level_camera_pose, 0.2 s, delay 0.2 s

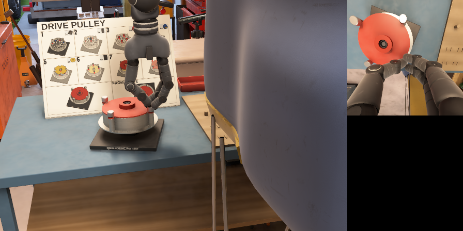R -70 413 1001, 1 100 0, 98 -1 19, 0, tips 0 -8 174, 15 4 176, -15 10 178. Camera 534, -1 42 91, 100 2 0
R482603500501600500598499519000t500500500i500500500m500500500

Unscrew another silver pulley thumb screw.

R482604500500600501553499585000t500510495i500495497m500489495
